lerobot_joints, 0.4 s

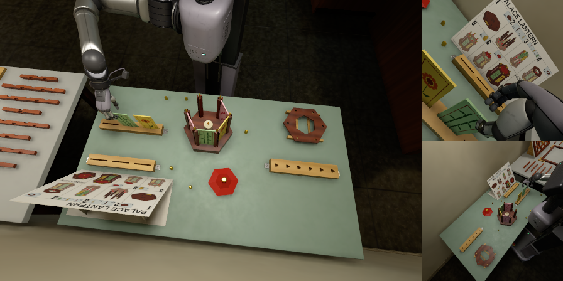R joints 111 86 65 126 -107 -56 30, 438 -240 183, -6 -1 -100, 97 25 -6, 25, tips 13 20 104, 20 58 105, 5 58 106, -8 33 55. Torso joints 767. Base. Camera 662 250 865, -34 -12 -93, -36 93 1
{"j1.pos": 110.9, "j2.pos": 86.3, "j3.pos": 65.4, "j4.pos": 126.1, "j5.pos": -107.4, "j6.pos": -56.2, "j7.pos": 30.2, "grip.pos": 31, "thumb_x.pos": 12.5, "thumb_y.pos": 19.9, "thumb_z.pos": 104.3, "index_x.pos": 19.8, "index_y.pos": 58.1, "index_z.pos": 105.3, "middle_x.pos": 5.1, "middle_y.pos": 57.5, "middle_z.pos": 105.5, "ring_x.pos": -8.1, "ring_y.pos": 33.4, "ring_z.pos": 55.4, "t1.pos": 767.4, "forward.pos": 0.0, "left.pos": 0.0, "turn_left.pos": 0.0}

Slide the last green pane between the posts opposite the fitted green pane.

{"j1.pos": 108.1, "j2.pos": 86.2, "j3.pos": 62.5, "j4.pos": 126.0, "j5.pos": -112.0, "j6.pos": -51.9, "j7.pos": 32.2, "grip.pos": 15, "thumb_x.pos": 12.6, "thumb_y.pos": 26.2, "thumb_z.pos": 104.3, "index_x.pos": 19.8, "index_y.pos": 50.5, "index_z.pos": 105.3, "middle_x.pos": 5.3, "middle_y.pos": 48.4, "middle_z.pos": 105.6, "ring_x.pos": -8.1, "ring_y.pos": 33.4, "ring_z.pos": 55.6, "t1.pos": 767.4, "forward.pos": -0.1, "left.pos": 0.2, "turn_left.pos": 0.0}
